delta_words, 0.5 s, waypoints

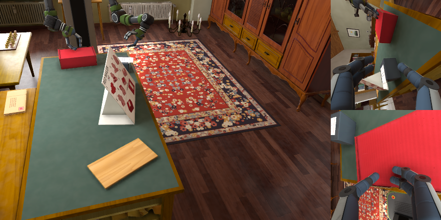R -590 842 1785, 47 86 -21, -86 39 -33, 25, tips 0 -23 145, 12 22 147, -12 16 144. L -234 823 1873, -71 31 -64, 23 95 21, 53, tips 0 35 145, 12 -35 146, -12 -34 146. Base. Camera 942, 4 61 79, 100 -6 0

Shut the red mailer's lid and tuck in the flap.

R left 5 up 32 near 3 tipaway 0 open 10t500501500i500500500m500520506 L near 1t500499500i500500500m500500500 B500500500
